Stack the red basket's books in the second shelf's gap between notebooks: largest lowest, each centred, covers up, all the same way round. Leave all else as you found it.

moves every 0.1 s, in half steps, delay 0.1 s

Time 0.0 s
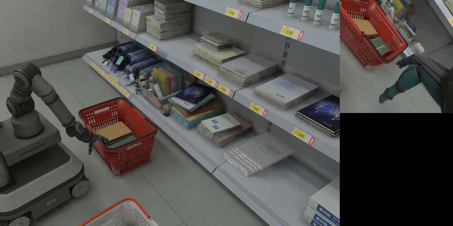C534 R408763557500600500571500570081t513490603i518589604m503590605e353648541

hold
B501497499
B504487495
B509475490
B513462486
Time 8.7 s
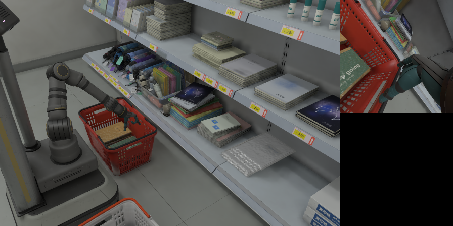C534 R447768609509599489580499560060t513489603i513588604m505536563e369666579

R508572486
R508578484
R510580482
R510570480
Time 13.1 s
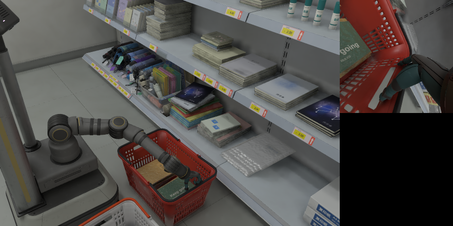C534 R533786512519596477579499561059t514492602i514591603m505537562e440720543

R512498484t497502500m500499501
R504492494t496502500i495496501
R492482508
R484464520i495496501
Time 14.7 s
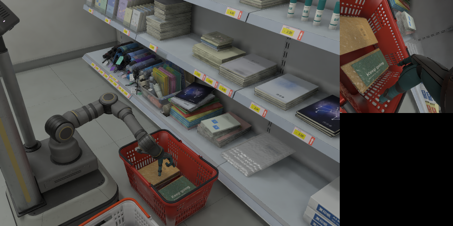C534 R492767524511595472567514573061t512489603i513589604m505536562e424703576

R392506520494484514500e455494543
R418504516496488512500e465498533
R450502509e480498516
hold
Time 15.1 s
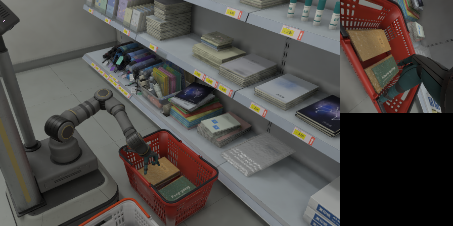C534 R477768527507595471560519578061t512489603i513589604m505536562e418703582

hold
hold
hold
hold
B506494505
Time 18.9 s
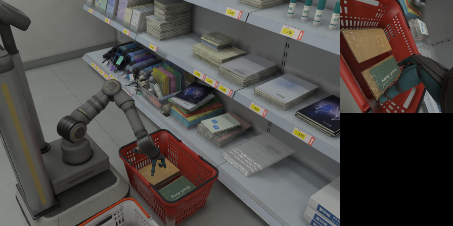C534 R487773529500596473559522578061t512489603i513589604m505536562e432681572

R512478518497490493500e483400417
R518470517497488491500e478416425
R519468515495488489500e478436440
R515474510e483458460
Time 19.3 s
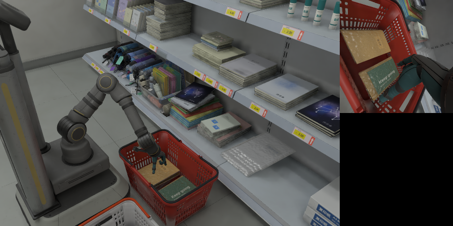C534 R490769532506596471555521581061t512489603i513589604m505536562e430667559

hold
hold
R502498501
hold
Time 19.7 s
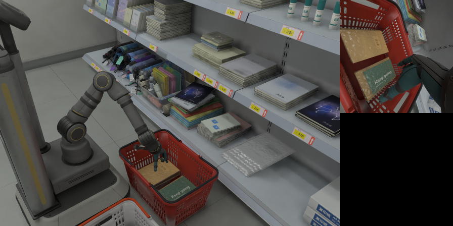C534 R491768532508595471554521581061t512489603i513589604m505536562e428664557

hold
R505520511508504503500
R509542523516510506500
R513570538524518507500
R517586547531524508500
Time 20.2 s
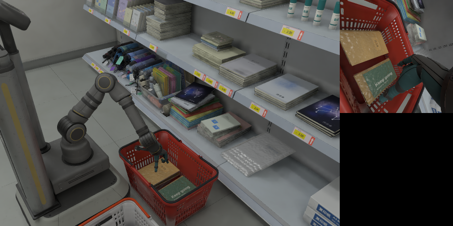C534 R492775536504598478559515580061t512489603i513589604m505536562e432668557

R518600553536526512500
R518606555537528513500
R519608558537528513500
R517604557538528511500
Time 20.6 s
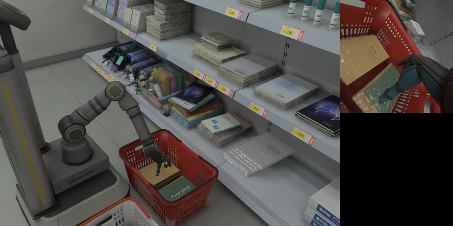C534 R494789545496600495568506573061t512489603i513589604m505536562e442680556

R517594550534524510500
R513578542531520508500e536576486
R508552527520514506500
R504528515
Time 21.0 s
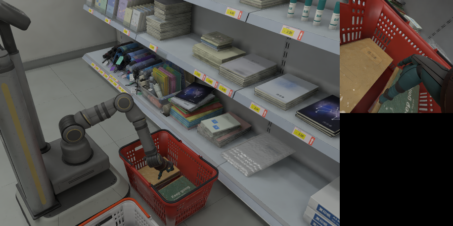C534 R496803552491599513576499565061t512489603i513589604m505536562e449692554

hold
hold
hold
hold
R500516500
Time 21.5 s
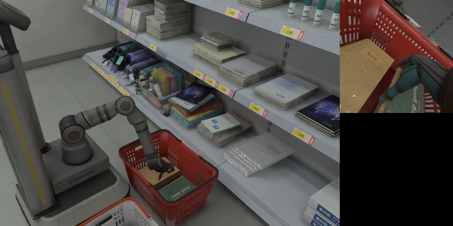C534 R496804553490598515577498564061t512489603i513589604m505536562e449693553

R500534500
R500552500
R500558500
R499560502
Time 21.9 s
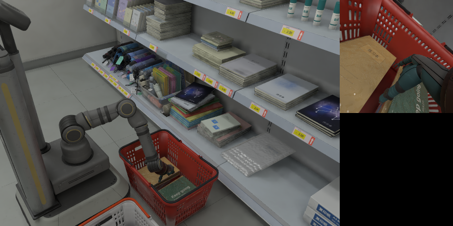C534 R496811553490598515577498564061t512489603i513589604m505536562e451699553

R496554502
R491540511
R485526519
R481512526
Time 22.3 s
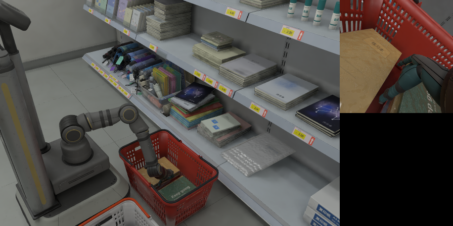C534 R495818555490598515577498564061t512489603i513589604m505536562e452705552

R478506526
R484500521
R491500511497500498500
R503500495488500489500
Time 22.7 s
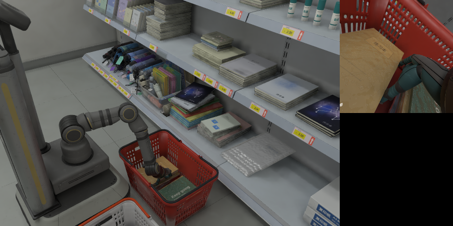C534 R493819558491599514577498564061t512489603i513589604m505536562e451704554

R512500486476500482500
R516506479467500473500
R518514476464500471500
R515528481466500472500e476530554
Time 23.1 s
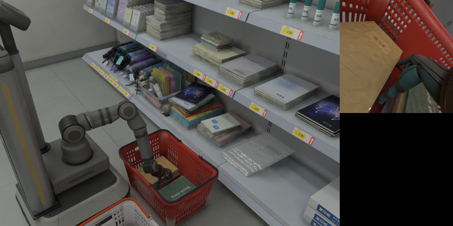C534 R495819555503600500577498564061t512489603i513589604m505536562e449704559

R511540483468500476500
R511546488474500481500
R513544484483500486500
R516532479
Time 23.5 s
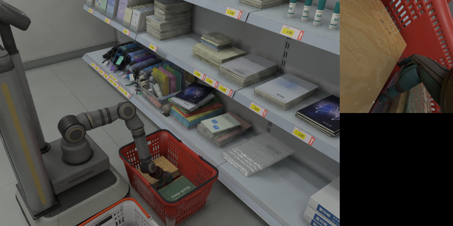C534 R498827551515598485576499565061t512489603i513589604m505536562e446711565

R520518473495500497500
R524508468
R524502468
R518502476
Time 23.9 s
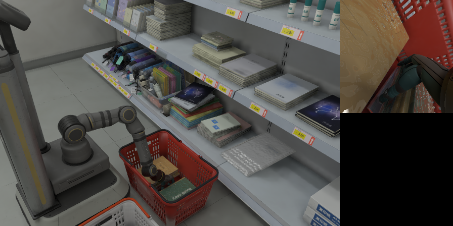C534 R501828548516597483576499565061t513489603i513589604m505536562e447714563

R511496488m500501501
R501480498
R494460508
R492438512
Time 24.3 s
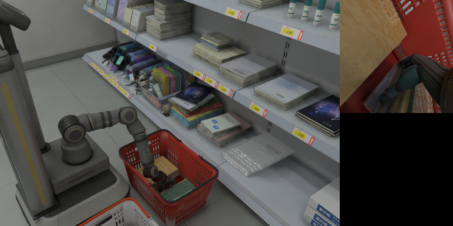C534 R502825547516597483577499564061t513489603i513589604m505537563e448712562

R492422512502500501500
R498402503e484412509
R507390493503500502500m500499499e484406499
R532402463
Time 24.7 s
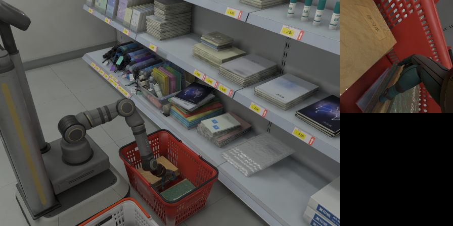C534 R502810547515598484576499564061t513489603i513589604m505537562e446700564

R556426434
R578458408
R589478398
R592490393
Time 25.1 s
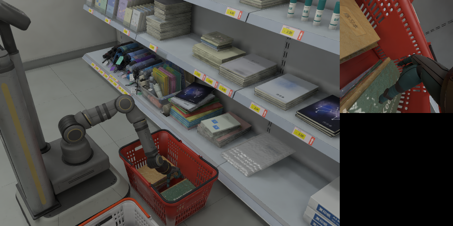C534 R512803536515598485577499564061t513489603i513589604m505536562e449695555

R589494398
R577496409e527550431
R563498427e520550444
R541498453
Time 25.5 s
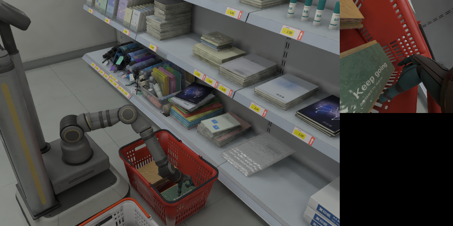C534 R526802520514598485577499564061t513489603i513589604m505536562e454703543

R522498474
hold
R502500497
hold
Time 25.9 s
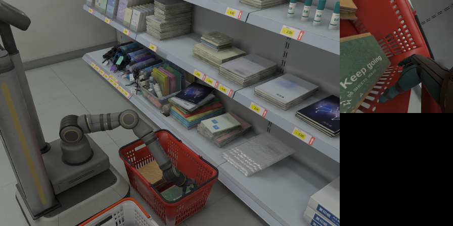C534 R528802518515598485577499564061t513489603i513589604m505536562e455705541

hold
R499520497
R500540493
R499558490
R499562490
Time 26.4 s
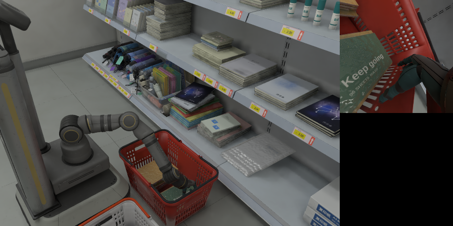C534 R528808517514598485576499564061t513489603i513589604m505536562e455709539

R500558493
R498548496
R493532507
R486516517
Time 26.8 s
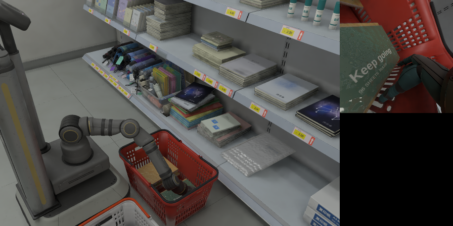C534 R527815516514598485577499564061t513489603i513589604m505536562e455715536

R481506526
R477502528
R476500529
R476500529
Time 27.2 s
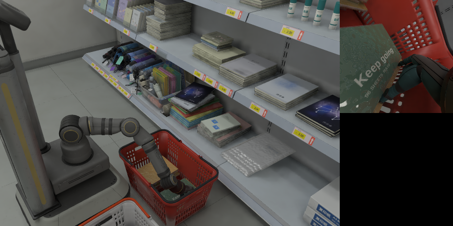C534 R523816521515598485577499564061t512489603i513589604m505536562e455713540

R476500529
R478498529
R485486519
R493470510t501501500
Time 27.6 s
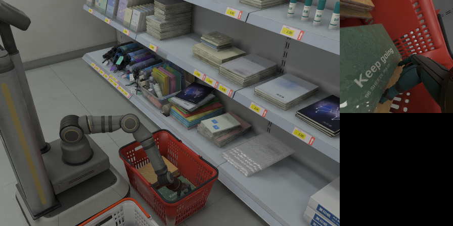C534 R520815525515598485577499564061t512489603i513589604m505536562e455710543

R499458502
R501456498
R501466498t500499500
R501480498
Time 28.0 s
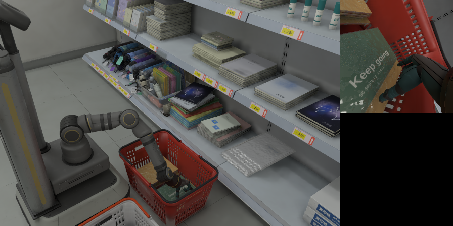C534 R520809525515598485577499564061t513489603i513589604m505536562e454705544

hold
hold
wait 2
Rm500500501
Ri501500500m500501510
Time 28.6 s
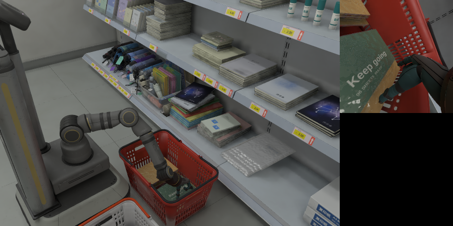C534 R520809525515598485577499564061t513489603i513589604m505536562e454704544

Ri503500500m499508527
Ri504500500m498532539
Rm499550531
Ri502503499m500538515
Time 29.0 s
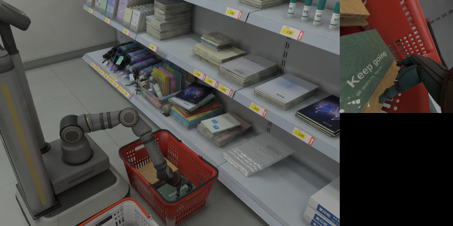C534 R520809525515598485577499564078t513489603i517586605m503573605e454704544

Rm500522501
Rm500511499
hold
R496498507498488503500t500505501i500495500m500492500
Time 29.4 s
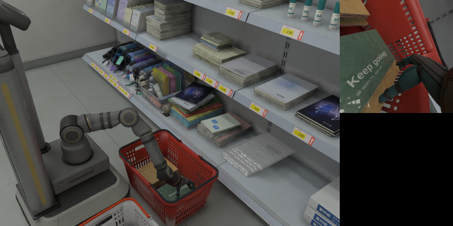C534 R520809525515598485576499564081t513490603i517587605m504589605e454704544

R485494519493464507500t500511501i500490500m500487500
R476490532488442511500t500513501i500491500m500487500e495500518
R469488539484430513500t500513500i501494498m500489500e495504526
R466488540482424512500t500511500i500493499m500495500
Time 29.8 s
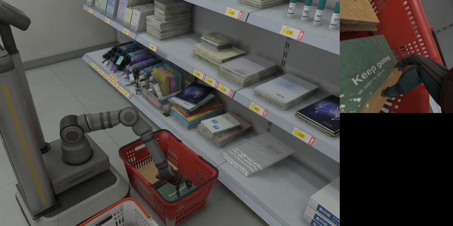C534 R518807529514598483559506581059t513503605i517575606m504574605e454704546

R465488542481422514500t500505500i500496500m500495500
R465488542483422515500t500501500i500499500m500499500
R465488542483422515500t500509500i500495500m500496500
R465488542483422515500t500502500i500498500m500499500
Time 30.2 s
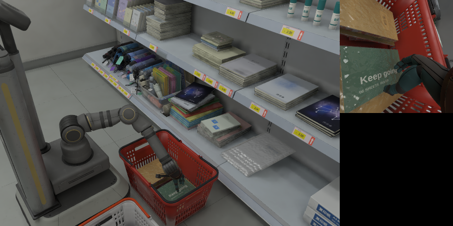C534 R512805535515597480519517597048t513509605i518571605m504569605e452705551

R464488543483422515500t500506500i500495500m500497500
R465486542483422515500t500498500i500499500m500501500
R466486544483422515500m500501500
R465486542483422515500i500501500
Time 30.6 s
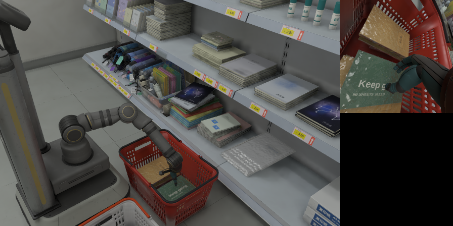C534 R506804542517596477476526593044t513512605i518568605m504569605e451706556

R465488542483424515500
R472490534485436512500
R483494522490458508500
R492496512
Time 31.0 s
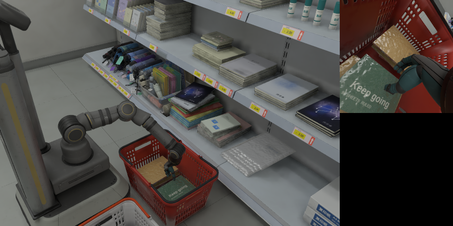C534 R502802547519595476443531576045t513511605i518568605m504569605e448707561

hold
hold
hold
R498520499
R497540498500498500500
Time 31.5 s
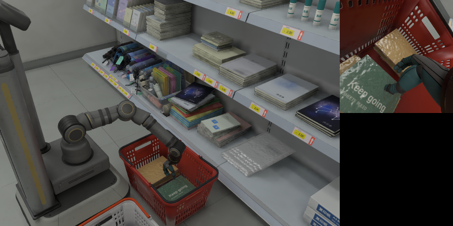C534 R502802548520595476440531574045t513511605i518568605m504569605e448707562

R497560498495498497500
R497568498491496492500
R498562499483498486500
R501552498477498480500t500501500i500498500m500498500
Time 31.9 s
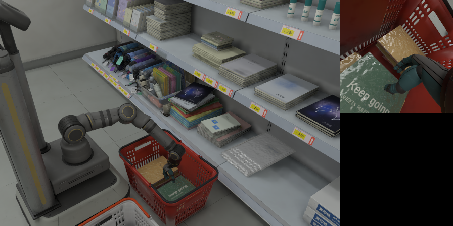C534 R501811547522594473440534572045t513511605i518568605m504569605e448713562

R501538498471500476500t500505500i500497500m500499500
R502528497467500471500t500502500i500498500m500498500
R504518493463500468500m499500500
R507512490463500468500t500506499i500496500m500497500
